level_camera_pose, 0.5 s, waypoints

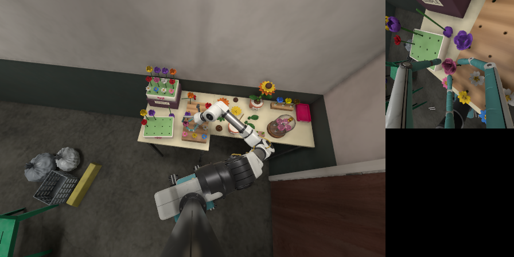R -49 1042 442, -56 82 13, 79 58 -21, 49, tips 0 -32 199, 26 15 199, -27 15 199. Base. Camera 1177, 0 93 36, 100 0 0
R488760360444582513579558479049t500500500i500500500m500500500 B500500500

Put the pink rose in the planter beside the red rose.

R487762361444582513579558479049t500504501i499499501m502498501
